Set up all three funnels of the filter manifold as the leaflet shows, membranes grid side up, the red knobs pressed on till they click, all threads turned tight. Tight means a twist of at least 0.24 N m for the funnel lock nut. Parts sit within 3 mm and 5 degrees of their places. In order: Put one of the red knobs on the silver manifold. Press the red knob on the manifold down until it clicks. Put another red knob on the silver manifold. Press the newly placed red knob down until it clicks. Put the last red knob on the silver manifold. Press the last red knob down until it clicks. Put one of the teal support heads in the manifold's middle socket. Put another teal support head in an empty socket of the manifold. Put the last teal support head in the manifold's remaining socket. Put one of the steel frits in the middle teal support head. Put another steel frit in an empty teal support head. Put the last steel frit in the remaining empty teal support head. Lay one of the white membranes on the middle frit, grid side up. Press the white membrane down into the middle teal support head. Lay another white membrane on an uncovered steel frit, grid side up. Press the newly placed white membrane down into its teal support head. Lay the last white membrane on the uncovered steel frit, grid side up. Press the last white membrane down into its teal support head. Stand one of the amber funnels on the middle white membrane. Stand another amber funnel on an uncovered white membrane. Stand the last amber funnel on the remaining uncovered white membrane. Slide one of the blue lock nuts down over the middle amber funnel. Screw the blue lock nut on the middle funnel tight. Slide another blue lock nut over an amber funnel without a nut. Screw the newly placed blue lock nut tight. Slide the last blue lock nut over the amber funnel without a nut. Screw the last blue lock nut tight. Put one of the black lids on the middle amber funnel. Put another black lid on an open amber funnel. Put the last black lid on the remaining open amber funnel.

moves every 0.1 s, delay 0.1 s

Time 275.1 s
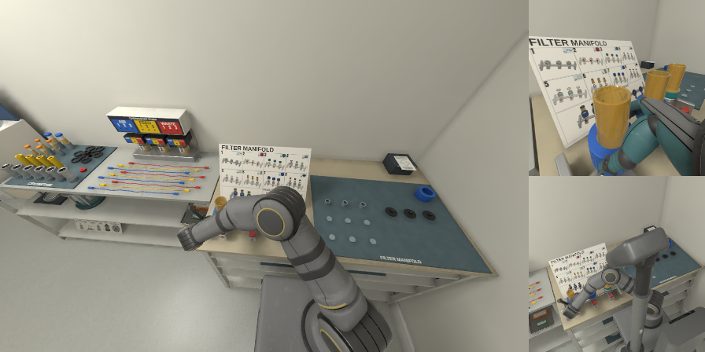C547 R460657347477572565595501532064t503501603i521577606m504578605e508579297

hold
R502500500501505499500
Rt518544490i495472496m498484498
hold
hold
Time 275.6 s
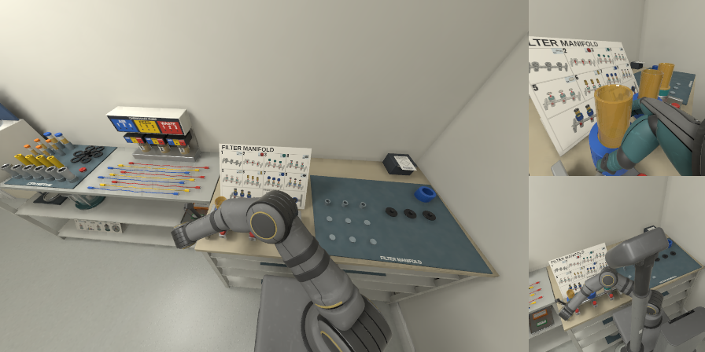C547 R460657347482572567597500526064t507501604i521576606m505578605e507580297

Rt513530497i496481499m499489499
Rt503507501i499496500m500497500
Rt499499500i500501500m500501500
Rt499499500i500501500m500502500
Rt500499500i500502500m500502500
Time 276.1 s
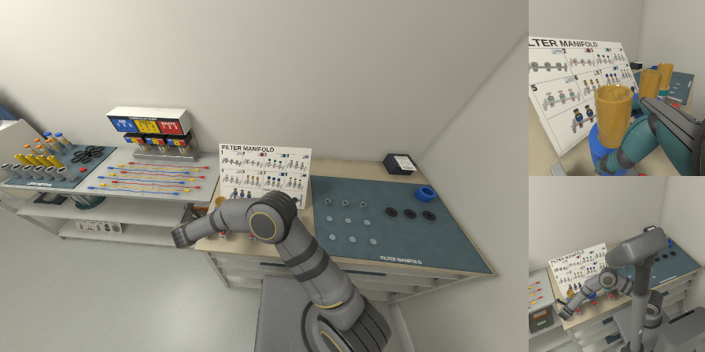C547 R460657347484572567597499524069t507498604i522578606m505580605e506581297

R501500500t500499500i500502500m500503500
Rt502494500i499507500m500506500
Rt504492499i498509499m499508500
Rt504495500i497505499m499505500
Rt503499500
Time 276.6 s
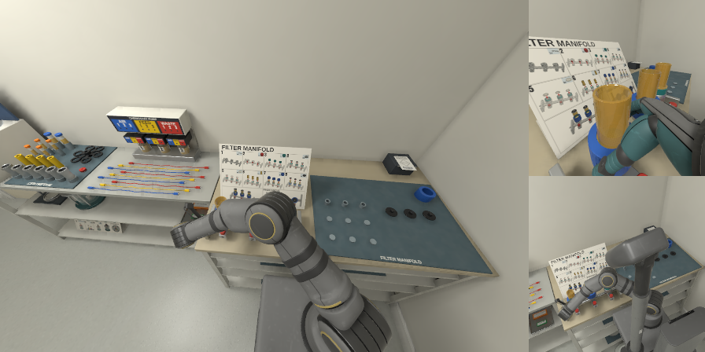C547 R460657347484572568597500523081t510490603i520587605m504588606e506581297

Ri498500500
Rt502501501
R501497500
R501489500
R501477500
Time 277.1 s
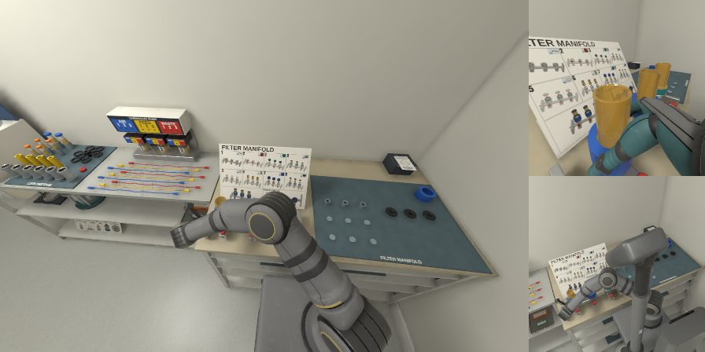C547 R460656347484572568597499523081t513491604i518587605m504588606e506581296

R501462500
R501449501
R502441501
R506441502500501500500
R520451504500503500500
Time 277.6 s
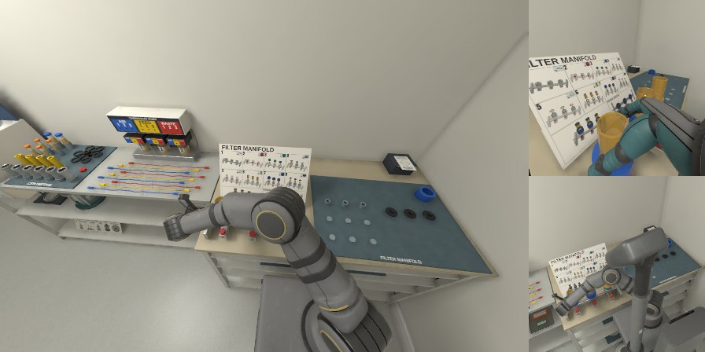C547 R460640347484572568597500523081t513491604i518587605m504588606e512571293

R535464508500506500500
R548480510500508500500
R555492512500509500500
R558500513500509500500
R558503513500510500500
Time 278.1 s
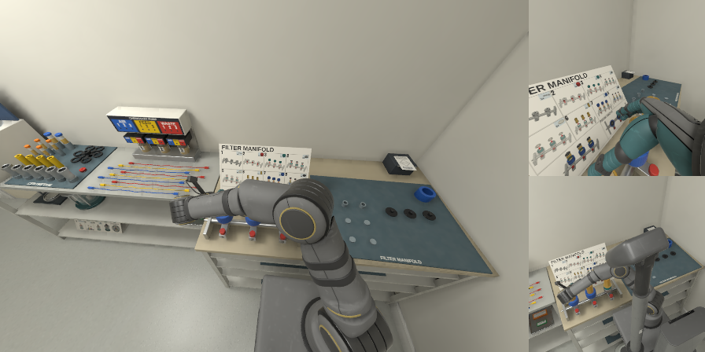C547 R476628351490572569599500515081t513491604i518587605m504588606e522562289

R556503513500510500500
R551503511500509500500
R542502509500507500500
R531501507500505500500
R518501504
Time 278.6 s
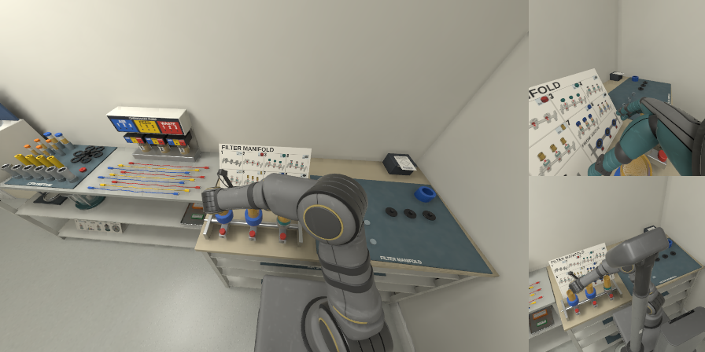C547 R496630355498572570600500503081t513491604i518587605m504588606e530558287

R509500502
hold
hold
hold
hold
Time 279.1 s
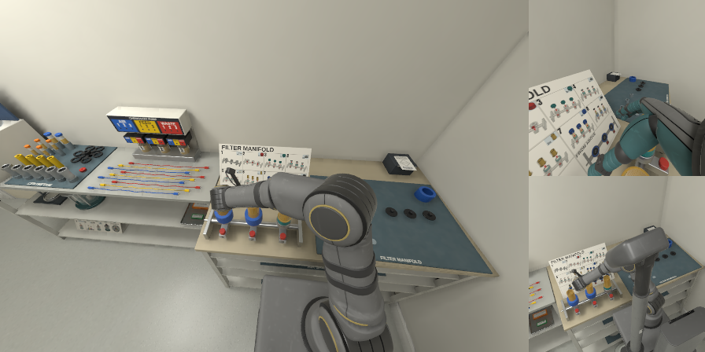C547 R499630356499572570600500501081t513491604i518587605m504588606e531557286

hold
hold
hold
B500498500
B500490500
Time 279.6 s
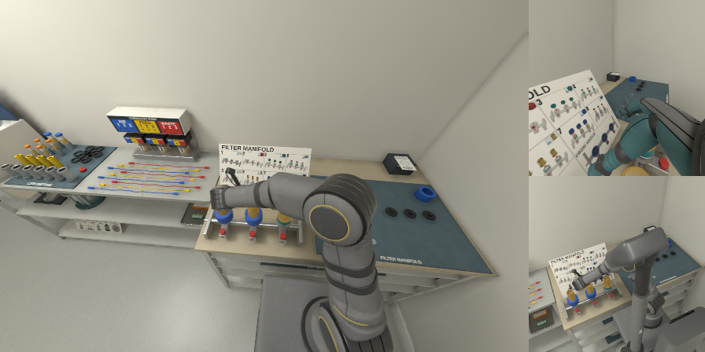C547 R499630356499572570600500501081t513491604i518587605m504588606e531557286

B501476500
B501461500
B501449500
B501441500
B502437500
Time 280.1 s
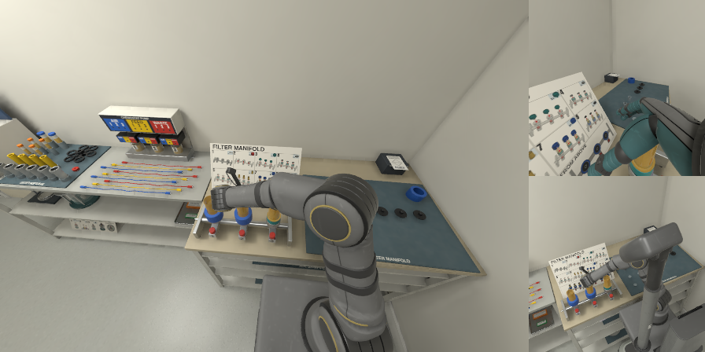C547 R500630356499572570600500501081t513491604i518587605m504588606e534557286

B502438500
B502444500
B501453500
B501466500
B501481500
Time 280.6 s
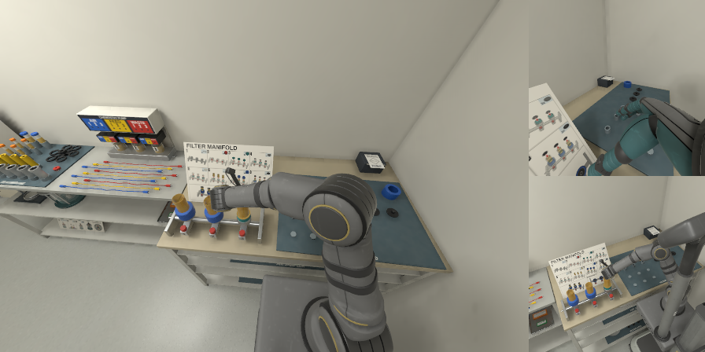C547 R499630356499572570600500501081t513491604i518587605m504588606e529557287

hold
hold
hold
hold
hold
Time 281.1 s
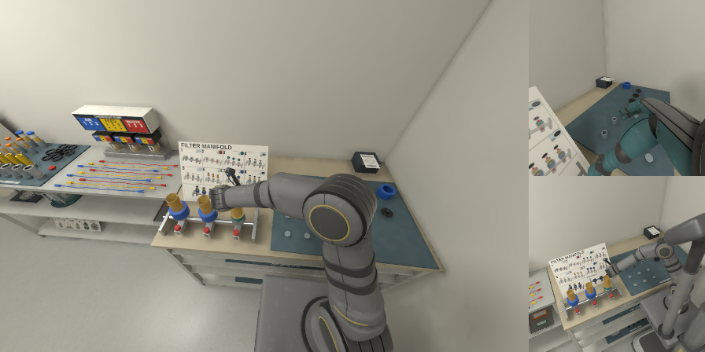C547 R499630356499572570600500501081t513491604i518587605m504588606e531557286

R511502502
R523505505
R540508509500501500500
R553511512
R561513513500502500500
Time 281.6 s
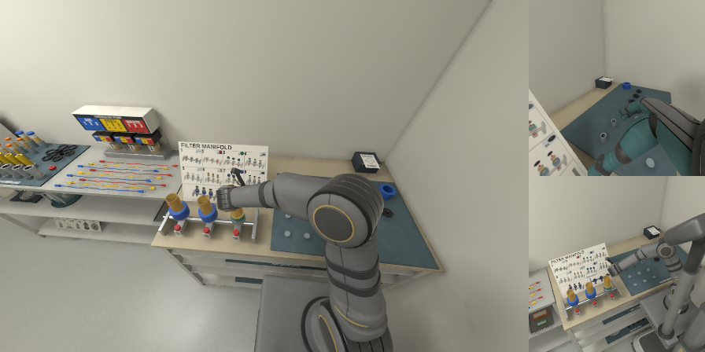C547 R507632358499572570600500501081t513491604i518587605m504588606e534556285

R565514514
R566514514500502500500
R567515514
R567514514
R567515514500502500500
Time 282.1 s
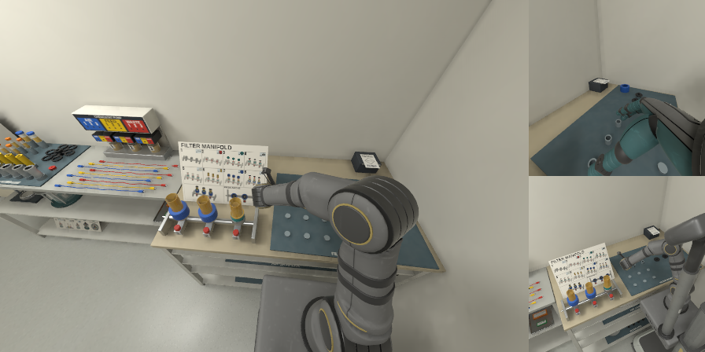C547 R536638364501572570600500499081t513491604i518587605m504588606e541553282

R567514514
R566515514
R566515514500501500500
R566515514500502500500
R567514514
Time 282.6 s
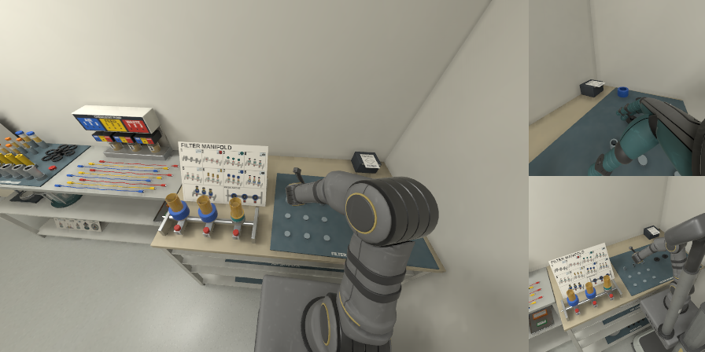C547 R560644370502572570600500497081t513491604i518587605m504588606e547555285

R567514514500502500500
R567514514
R566515514
R566515514500501500500
R567515514501502500500
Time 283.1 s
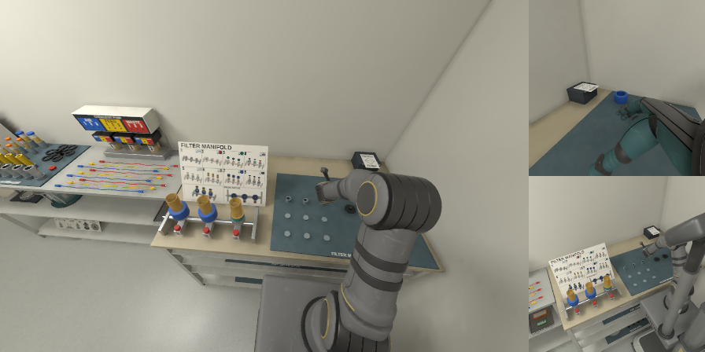C547 R587650376503572570600500495081t513491604i518587605m504588606e556560292

R567514514
R566514514501502500500
R566514514e530525514
R566515514500502500500e530528514
R566515514
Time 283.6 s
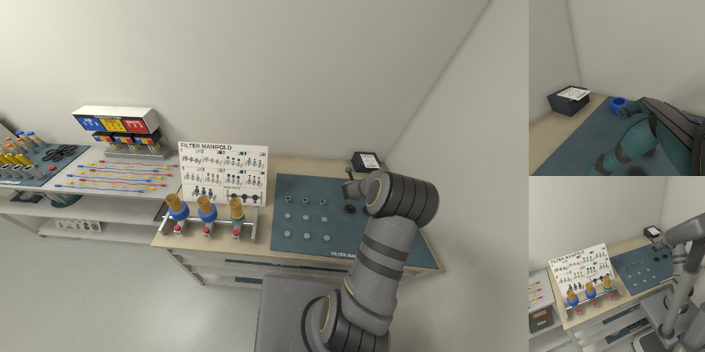C547 R617657382505571570600500493081t513491604i518587605m504588606e567570298

R566515514
R566514514500502499500
R565514514
R564514514501502500500
R561513515
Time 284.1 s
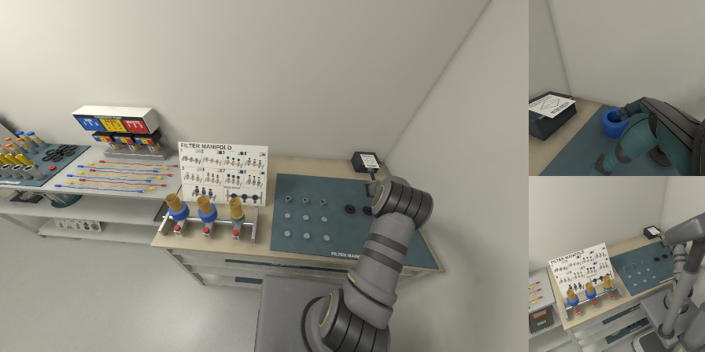C547 R641663387507572569600500490081t513491604i518587605m504588606e577585305

R551510514
R539507511
R524503507
R512501503
hold
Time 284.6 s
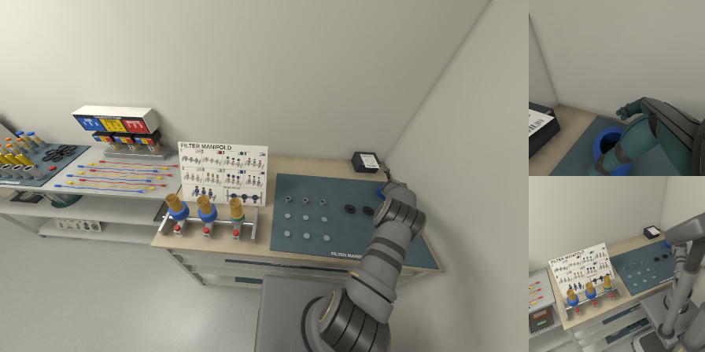C547 R659666391507571570599501490081t513491604i518587605m504588606e586600304

hold
hold
hold
hold
hold
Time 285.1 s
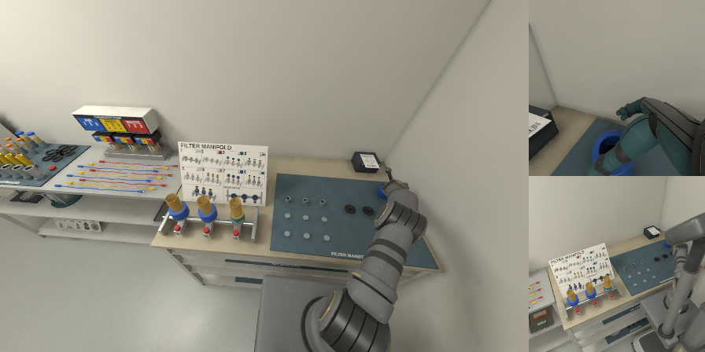C547 R659666392507571570599501490081t513491604i518587605m504588606e586601304

hold
hold
hold
R499500500
hold
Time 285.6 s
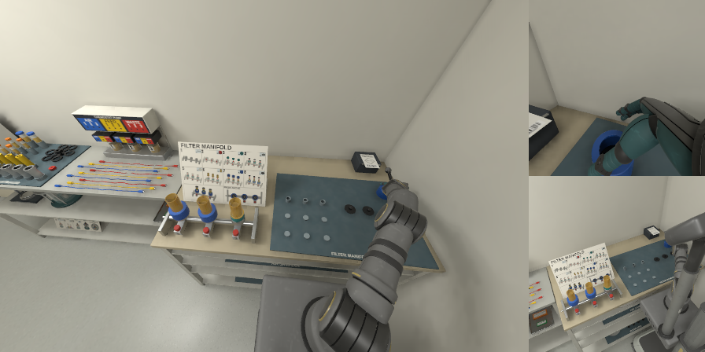C547 R659666392507571570599501490081t513491604i518587605m504588606e586601304

hold
hold
R500509499500501499500
R499519498
R499527498
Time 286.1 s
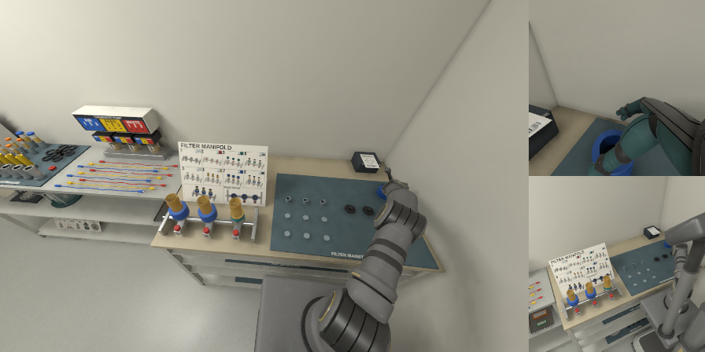C547 R659669391508571570599500489081t513491604i518587605m504588606e585602305

R499527499
R500519500
hold
R500503500
hold
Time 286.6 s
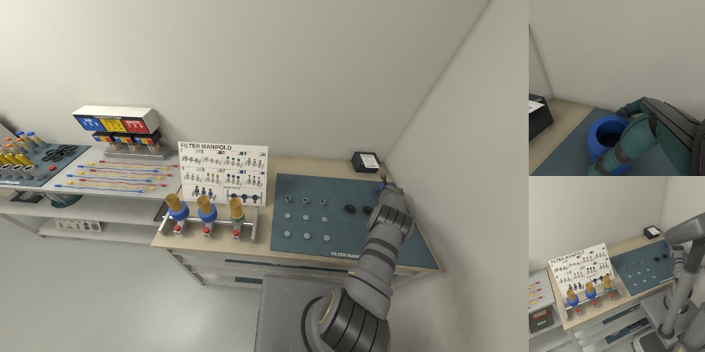C547 R658676391508571570599500489081t513491604i518587605m504588606e584607306

hold
hold
Rt500508501i500495501m500495500
Ri500489501m500490500
Rm500489500
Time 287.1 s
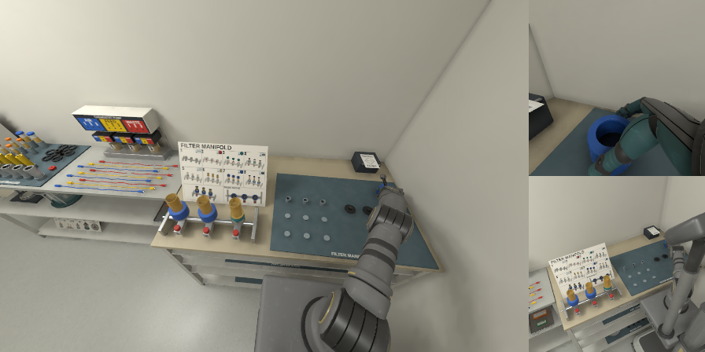C547 R659676391508571570599500489072t513497605i518581606m504583606e584607306

Rt500504500i500501500m500496500
Rt500502501i500502500m500501500
Rt500508501i500498500m499500500
Rt500512501i499492500m500496499
Rt500514501i499492501m500495500
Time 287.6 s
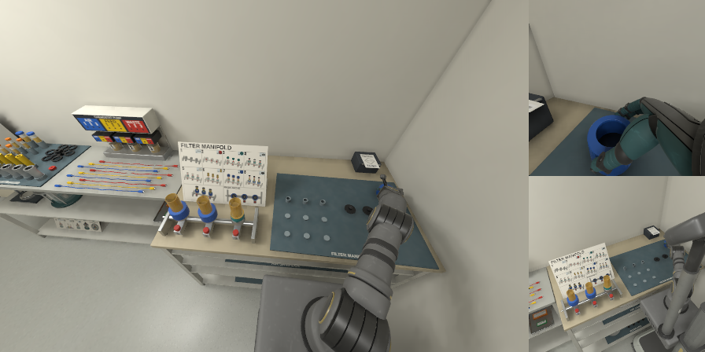C547 R658676391508571570599500489068t513499605i518580606m503580605e584607306

R498495500i500492501m500494500
R493487499500499500500
R483479498500498500500e485468505
R469476494500497500500e480455504
R457477491500497500500e483448495
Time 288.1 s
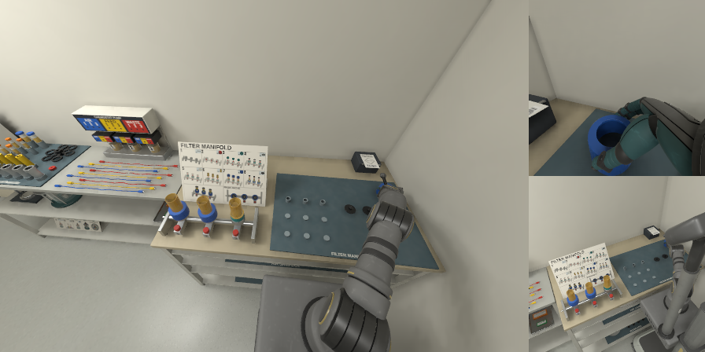C547 R655672391507571570600500490067t513500605i518579606m503579605e580599308

R446478490500495501500e487446487
R439479490500494501500e489448482
R435479490500493500500
R433480489500493500500
R433480489500493500500
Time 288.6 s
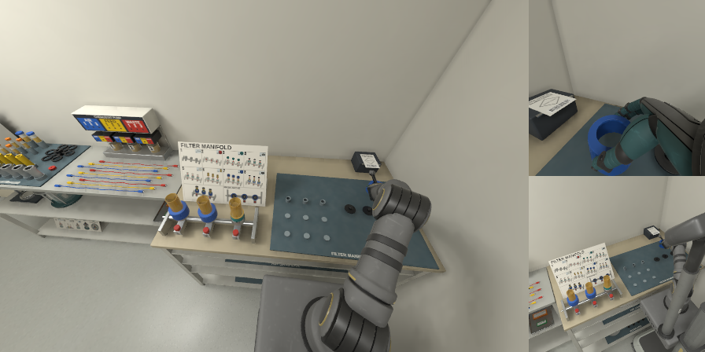C547 R633663387503571570600500497067t513500605i518579606m503579605e575579302

R433480489500493501500
R433481488500494500500
R434481488499494500500
R434481488499494500500
R434481488499493500500
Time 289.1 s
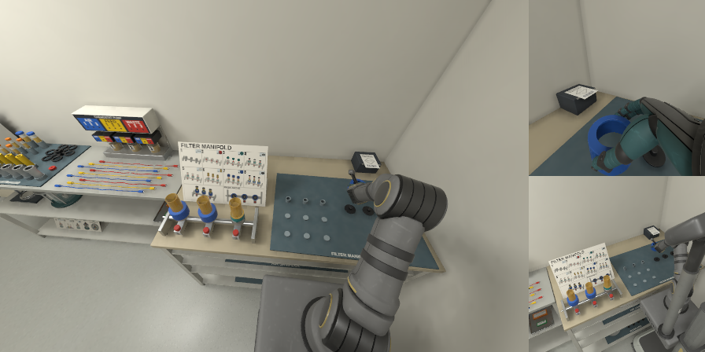C547 R603655381496571570600499507067t513500605i518579606m503579605e565565295

R434481487500494501500
R435481486500494501500
R435481486500494500500
R436481486500494500500
R435482485499494500500
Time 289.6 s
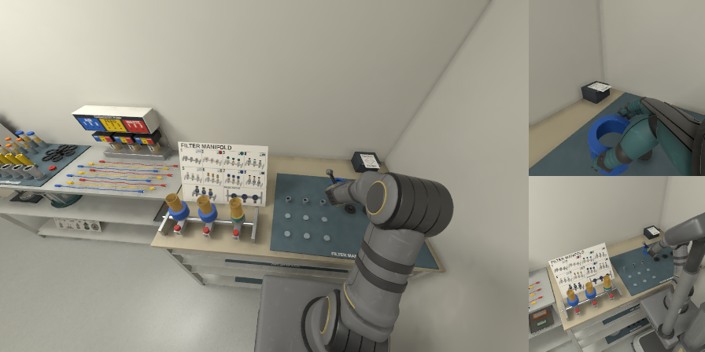C547 R576647376489571570599500515067t513500605i518579606m503579605e554556286

R436481485500494500500
R435481485500493500500
R436481485500493500500
R436482484499494500500
R436482483499494500500
